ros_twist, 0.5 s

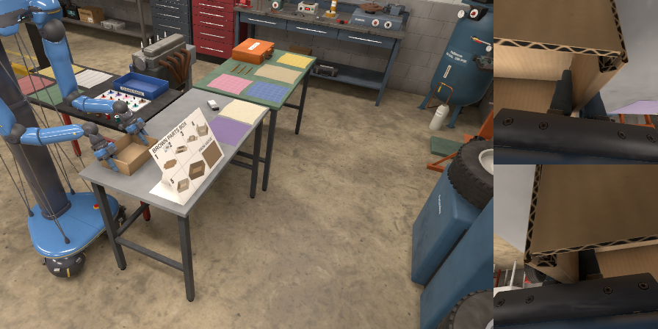R 520 19 26, 53 1 -85, -3 100 -1, 14. L 515 261 41, 55 10 -83, -3 99 11, 15. Base. Camera 1580 -881 1093, -29 72 -62, 91 42 6

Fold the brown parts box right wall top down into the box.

right_twist: {linear: {x: 0.000, y: 0.000, z: 0.000}, angular: {x: 0.00, y: 0.00, z: 0.00}}
right_gripper: {position: 0.009}
left_twist: {linear: {x: 0.000, y: 0.001, z: 0.000}, angular: {x: 0.01, y: -0.01, z: 0.00}}
left_gripper: {position: 0.008}
cmd_vel: {linear: {x: 0.000, y: 0.000}, angular: {z: 0.000}}
